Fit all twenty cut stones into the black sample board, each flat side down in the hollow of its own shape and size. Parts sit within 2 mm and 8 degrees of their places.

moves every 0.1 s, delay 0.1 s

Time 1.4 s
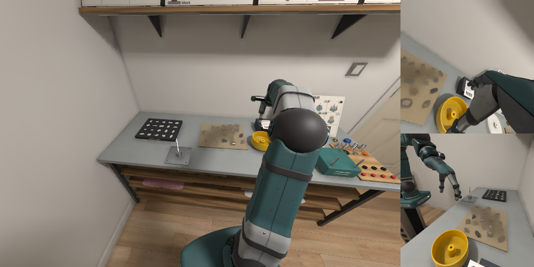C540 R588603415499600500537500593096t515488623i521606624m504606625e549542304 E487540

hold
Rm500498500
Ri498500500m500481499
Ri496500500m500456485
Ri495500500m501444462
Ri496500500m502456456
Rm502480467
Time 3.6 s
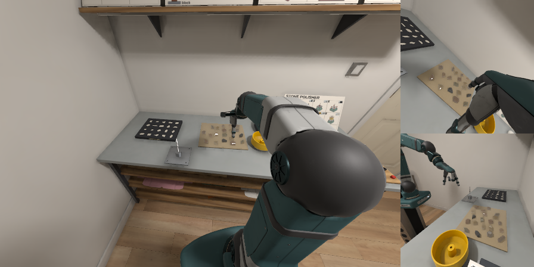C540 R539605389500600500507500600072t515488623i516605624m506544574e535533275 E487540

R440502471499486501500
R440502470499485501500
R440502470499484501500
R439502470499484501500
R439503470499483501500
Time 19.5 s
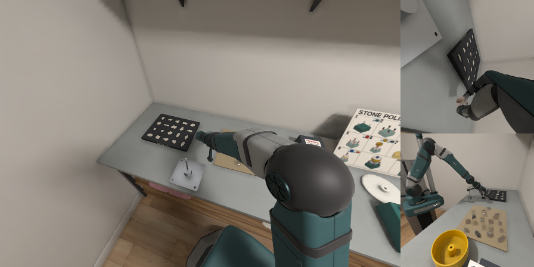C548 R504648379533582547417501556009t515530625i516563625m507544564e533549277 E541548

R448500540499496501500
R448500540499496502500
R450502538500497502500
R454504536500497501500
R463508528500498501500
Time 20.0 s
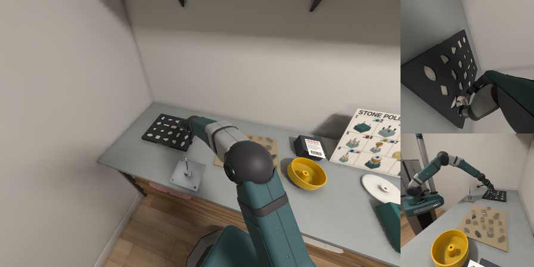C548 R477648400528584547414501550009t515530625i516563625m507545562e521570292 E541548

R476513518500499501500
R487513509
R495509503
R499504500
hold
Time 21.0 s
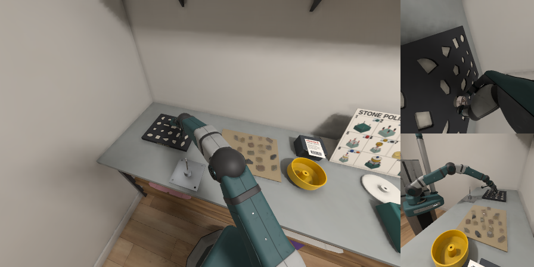C548 R468654408526584547413500549009t515530625i516563625m507545562e518580296 E541548

R501504500
R501504500500500500500
R500504500
R500503500
hold
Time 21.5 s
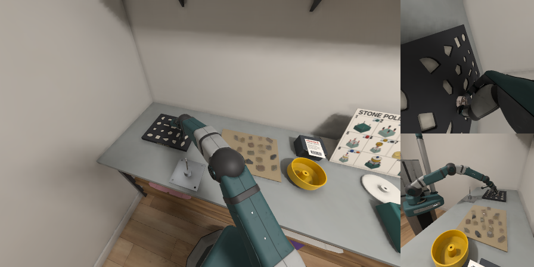C548 R468656408526585546413500549009t515530625i516563625m507545562e517581296 E541548

hold
R500501499t500504499i500496499
Rt500499500i500499500
Rt500497500i500502500
Rt501495500i501504500
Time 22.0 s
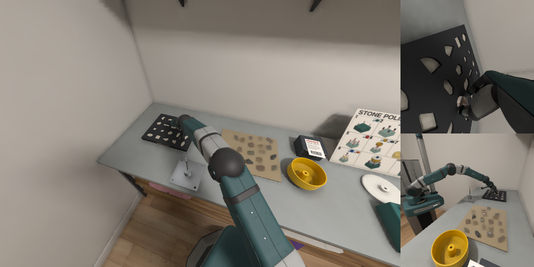C548 R468657408526585546413500549011t514529625i515565626m507545562e517581296 E541548

hold
Ri500503500
hold
Ri500502500
Ri500502500
Rt500499500i500502500
R501494500
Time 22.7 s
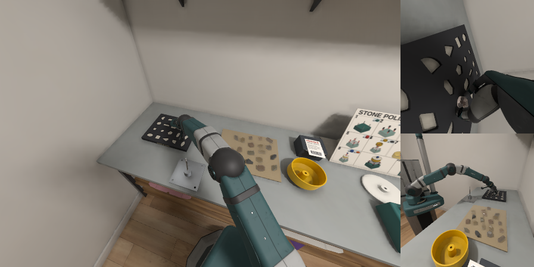C548 R468657408526585546413500549017t515525625i516569625m507545562e517581296 E541548

R503485499
R513480495500501500500i500499500m500499504
R529481489500503500500t500501500m500498507
R543486483500505500500m500499509
R553492479500506500500m500499507
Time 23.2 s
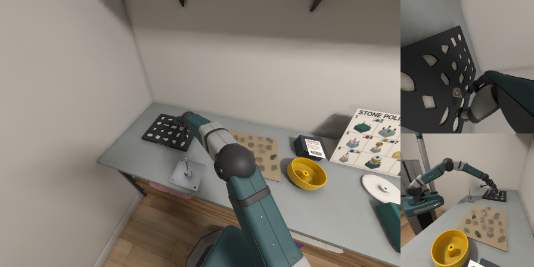C548 R477649404528585546415500552017t515524625i516569625m507543567e521573293 E541548

R557497478499507500500m500500502
R559499478499508500500m500500502
R559500479499508500500m500500502
R559500479499508500500
R559500479499509500500m500501502
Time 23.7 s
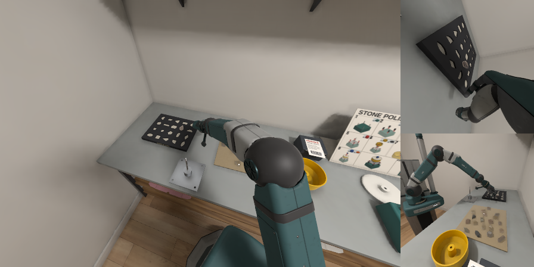C548 R507648392533585542422499563016t515525625i516569625m507543573e533555284 E541548

R560500478499509500500
R560500478499509500500
R560500479499510500500
R560500479500510500500
R561500479500511499500
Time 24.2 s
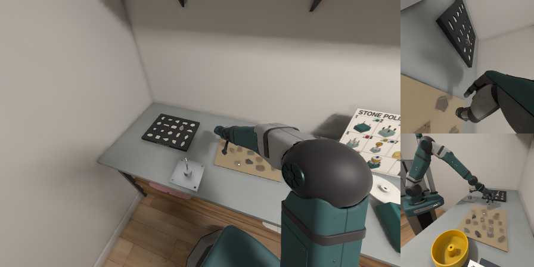C548 R538648379539585535435499576016t515525625i516569625m507544574e545545274 E541548

R561500479499511500500
R561500479499512500500
R561500478500512500500
R561500478500512499500
R561500479499512499500
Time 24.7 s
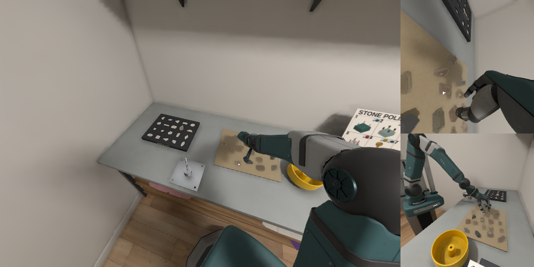C548 R572648365546585525454499589016t515525625i516569625m507544574e556540265 E541548

R561500479499513500500
R559502479500513500500
R555505481500511499500
R544509485500509499500
R529514490500506500500
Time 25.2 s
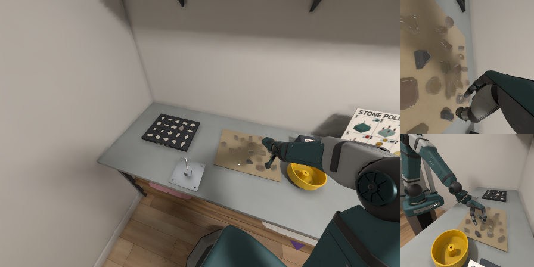C548 R599650354550585514473500596016t515525625i516569625m507544574e564539263 E541548

R517512494500503500500
R508506497
hold
R501500500500500500500
hold
R501501500501498497500t501503499i500498499
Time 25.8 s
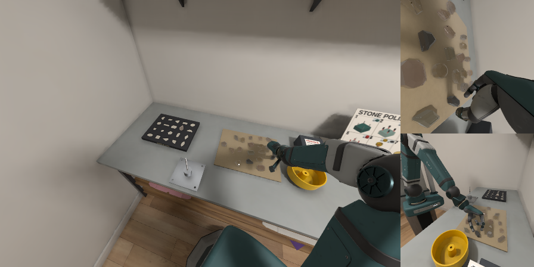C548 R604653353551585513476500597016t515525625i516569625m507544574e566540264 E541548

R500502499502494493500t500507499i500494499m500500498
R499505499503491489500t500502500i499499500m499500500
R499508499504490487500t500504499i500496499m500500499
R499511499504492489500t500498501i500502501m500500501
R499513499503496493500t500503500i500498500
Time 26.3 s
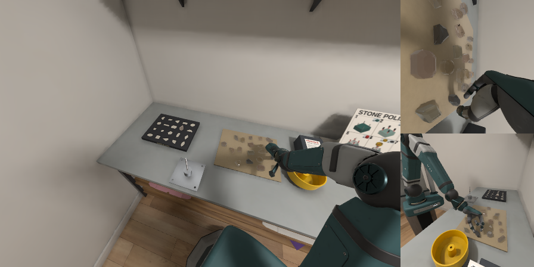C548 R604655353562574524464500593010t515530624i515565625m506544573e566542267 E541548

R500511499t501506499i501495499m500500497
Rt500499500i499500500m500500501
R500501500500500500500
Rt499494501i499503501m500500502
Rt500497500
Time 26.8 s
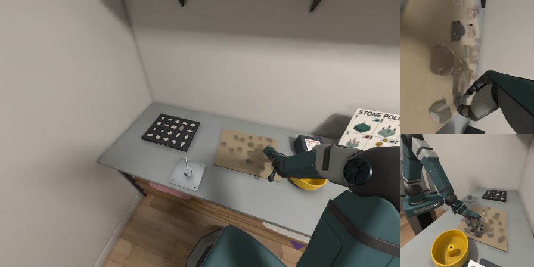C548 R604659353565571527462500592010t515529624i515566625m507544574e567544270 E541548

R500500500t500505500i500495500
hold
R500501500t500505500i500494500
Rt500504500i501495500
Rt500501499i500498499
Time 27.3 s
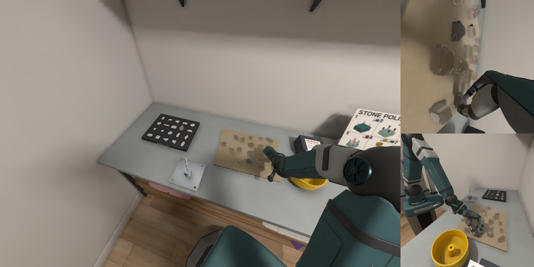C548 R604659353565571527462500592006t515532624i515562626m507544574e567544270 E541548

Rm500500499
Rm500500498
hold
R500500500499501502500i500499500
R501499501497504507500
R501498501496507511500
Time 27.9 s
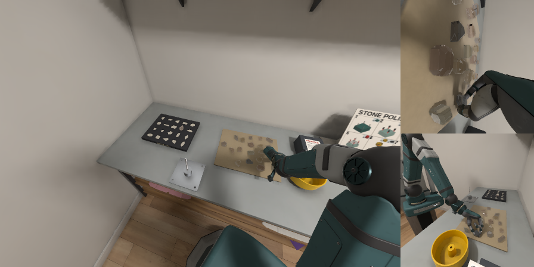C548 R604659353562575523464500593006t515532624i515562625m507544572e567544269 E541548

R502498501496509512500t501501500
R502498502497509511500
R502498502497509511500
R501499501498507508500
R500499500499503504500
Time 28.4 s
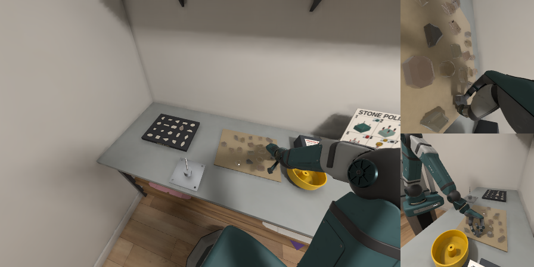C548 R604659353549587510479500598006t516531624i515562625m507544572e568543268 E541548

hold
R500500500
hold
hold
Rt499500500i500501500
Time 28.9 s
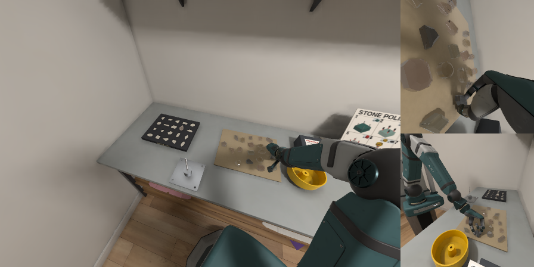C548 R604659353548587510480500598006t516531624i515562625m507544572e568543268 E541548

R500501500t500498500i500502500
Rt500497500i500503500
hold
Ri500502500m500500501
hold
R500499500m500500502
R500494500
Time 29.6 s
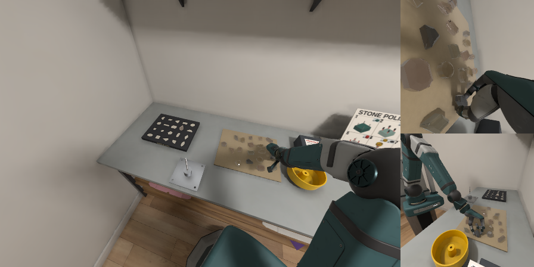C548 R604659353548587510480500598010t515529624i516565625m507544573e568543268 E541548

R500486500
R500490500
R500505500
R500513500
hold
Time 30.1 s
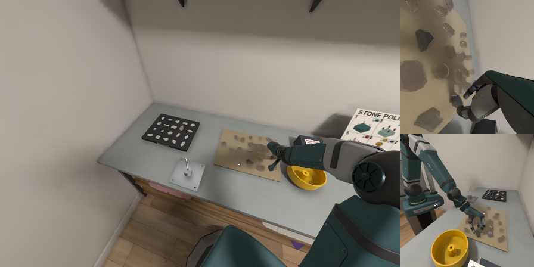C548 R604657353548587510480500598011t515529624i515565625m507544574e567542267 E541548

hold
hold
hold
Rt500504500i500495500
R500501500
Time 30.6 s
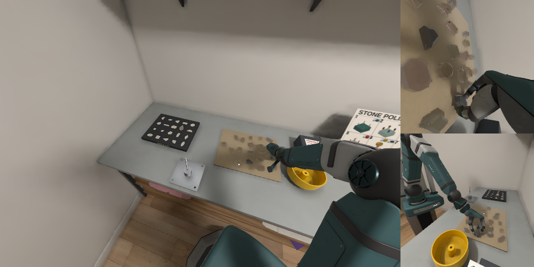C548 R604659353548587510480500598010t515529624i515565625m507544574e568543268 E541548

Ri500495500
Rt500503500i501495500
Rt500501500i500497499m500500499
Ri500498499m500500498
R500500499500499499500m500500497
R499500499501495495500
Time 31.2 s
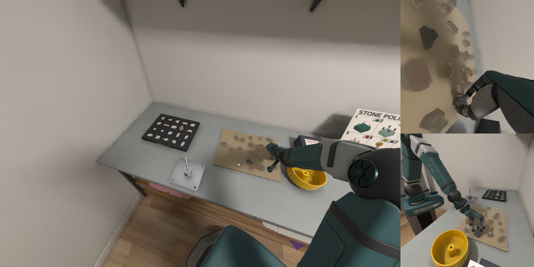C548 R604659353548587510480500598006t515531624i515560625m507544573e568543268 E541548

R499501499502493491500
R499501499503492490500t500503499
R499501499504492490500
R499501498504493490500
R499501499503495492500
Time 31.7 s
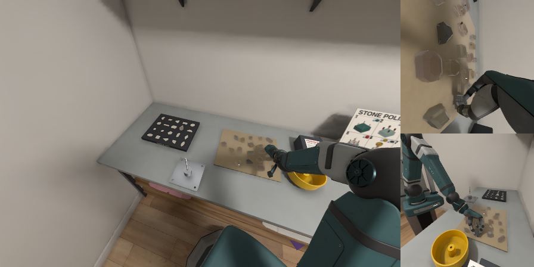C548 R604659353558579520468500595006t515531624i515561625m507544571e567543269 E541548

hold
hold
hold
R499490500500500500500t500503499i500496499m500500499
R496480501500499500500t500507498i501492498m500500497
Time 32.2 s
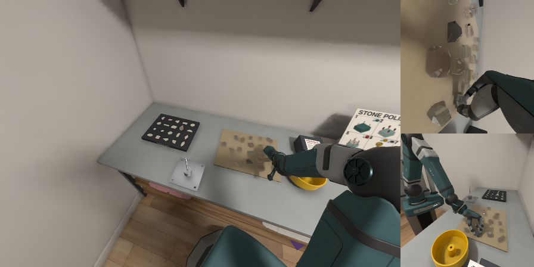C548 R604659353563574524464500593006t515532624i515561625m507544571e567543268 E541548

R482475504500496500500
R466477509499493501500m500500497
R452485513499490501500t501507498m500500497
R444492516500488501500m500500497
R441497517500488501500m500500497
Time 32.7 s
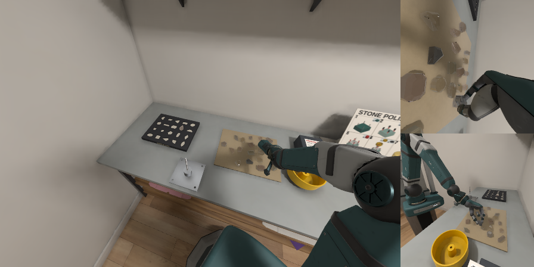C548 R587648358559575531453500588005t515532624i516560625m507544567e559539263 E541548

R439499517499488501500
R438500517499488501500m500500497
R437501517499488501500
R438500517500488501500
R437500517500489501500
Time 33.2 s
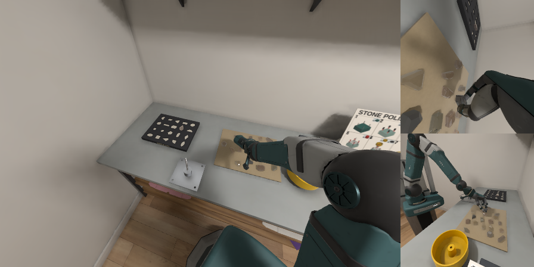C548 R556648368550576542434501575004t516532624i516560625m507544563e550540267 E541548

R437500517499489502500
R437500517499489501500
R437500517500490501500
R437500517500490502500
R437500517499491501500
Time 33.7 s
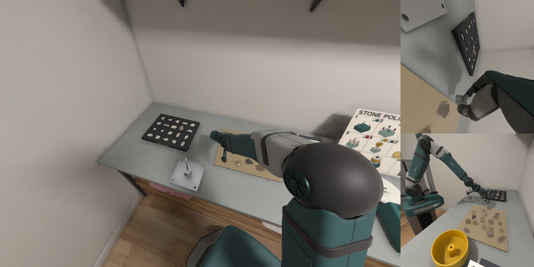C548 R526648377540577549422501562004t516532624i516560625m507544563e542544272 E541548

R438501516499491501500
R438500516500491501500
R437500517500492501500
R437500517500492501500
R439501516500493501500
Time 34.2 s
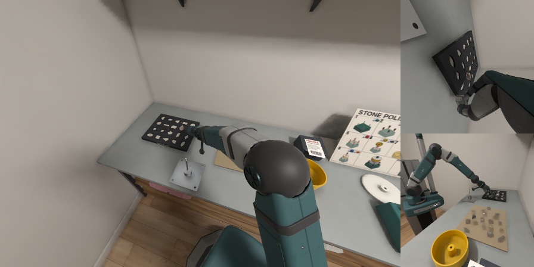C548 R491648388530579554412501548004t516532624i516560625m507544563e527555282 E541548

R443503515500494501500
R449506513500495501500
R463510509500496501500
R477513505
R490511502500499500500
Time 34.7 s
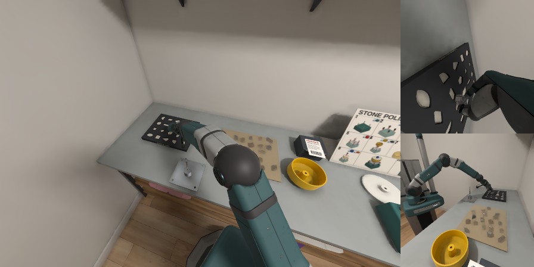C548 R466651395524579556408500539004t516532624i516560625m507544563e518567288 E541548

R496507500
hold
hold
hold
R500503499503498499500
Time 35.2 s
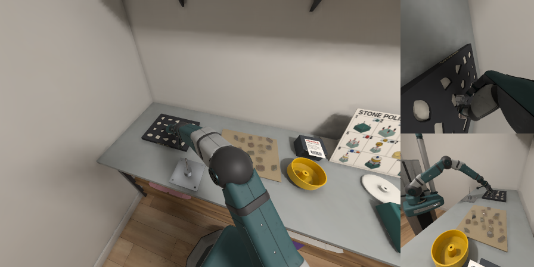C548 R464654395524580556408500539004t516532624i516560625m507544563e517569289 E541548

R500505498506496498500
R500506498
R500505499
R500504500
R500503500
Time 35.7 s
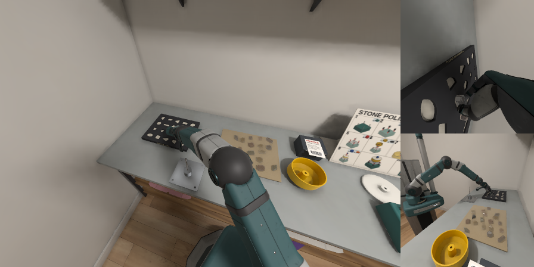C548 R464656395523576561406500535004t516532624i516560625m507544563e516569289 E541548

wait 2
R500500500
hold
Rt501505499i501495498m500501500
Rt500502500i500498500
Rt500499500i500501500m500499500
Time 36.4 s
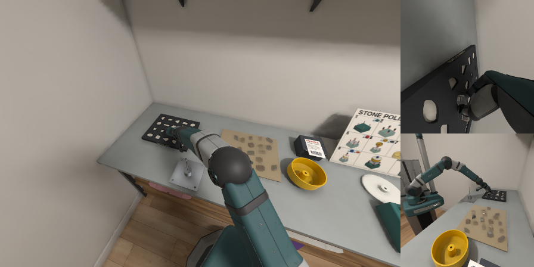C548 R464657395523576561406500535005t516532624i516560625m507545563e516570289 E541548

Rt500497500i500503500m500499500
R501498500t500495500i500504500
R502490499
R506482498500501500500t500498500i500504500m500500502
R522480493500503500500m500500504
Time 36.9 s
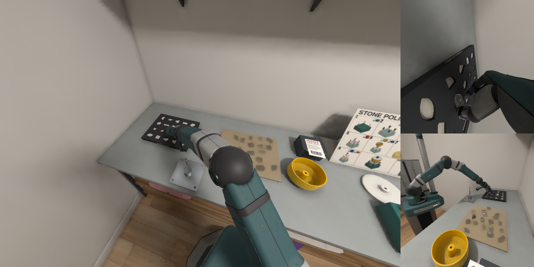C548 R465653395523576561407500536012t515527624i515565626m507544563e517567288 E541548

R539484488499505500500i500502500m499500506
R551489485499506500500t500499500m499500506
R557495483499508500500m499500503
R560499482499509500500m500500502
R561499482499509500500m500500502
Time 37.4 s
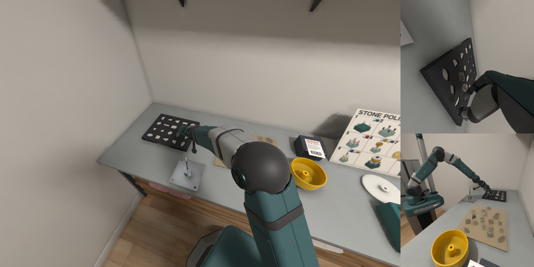C548 R488648387529577557411500545013t515527624i516567626m506543570e527555281 E541548

R561500481499509500500
R561500480499510500500m500500502
R561500480499510500500m500500502
R561500480499510500500m500500502
R561500479498511500500m500500502
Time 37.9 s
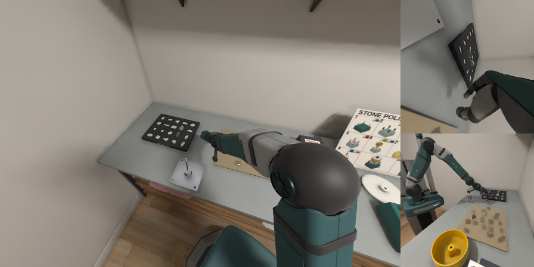C548 R519648375537578551420499560013t515526624i516567626m506543572e539545272 E541548

R561500477498511500500
R561500476499512500500
R560500476499512500500
R560500475499513500500
R561500474499513500500
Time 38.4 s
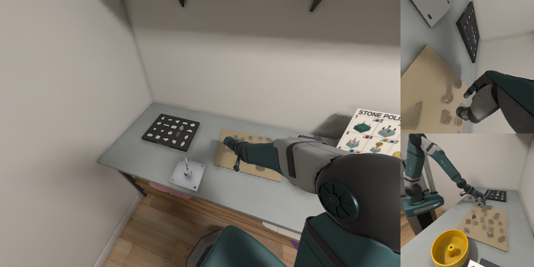C548 R553648360547579539436500577013t515526624i516567626m506543574e550537261 E541548

R560500473499514500500
R560500472499514500500
R559500472499514500500
R559501471499515500500
R555503473500514500500
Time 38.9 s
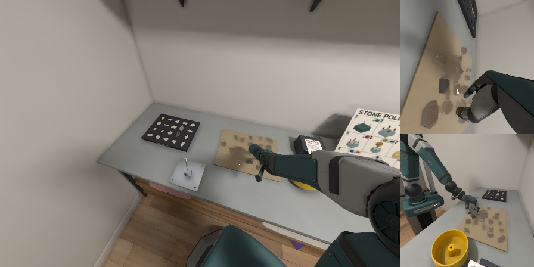C548 R583648344554580526457500590013t515526624i516567626m506543574e557534253 E541548

R549507476500513500500
R536512482499510500500
R523514489499506500500
R512509494
R506503498
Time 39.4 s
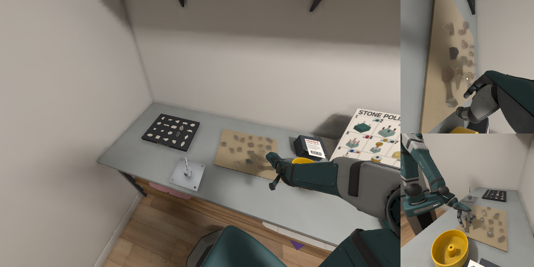C548 R598653336556581517471500596013t515526624i516567626m506543574e562535254 E541548

hold
hold
hold
hold
R500506500
R500512500
